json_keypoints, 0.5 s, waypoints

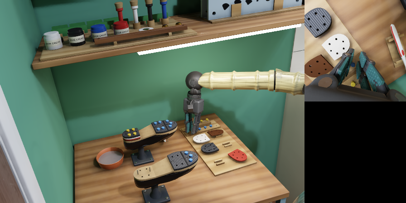R 837 41 45, -13 16 -98, 79 62 -1, 18. Base. Camera -201 464 792, 86 -20 -46, -28 -96 -10
{"arm": {"points": [852.6, 21.6, 162.3, 821.8, 28.9, 45.0, 851.9, 52.3, 44.7]}, "base": [0.0, 0.0, 0.000]}

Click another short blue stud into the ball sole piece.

{"arm": {"points": [852.0, 21.6, 169.7, 828.3, 34.3, 52.3, 844.3, 46.8, 52.2]}, "base": [0.2, 0.0, 0.000]}
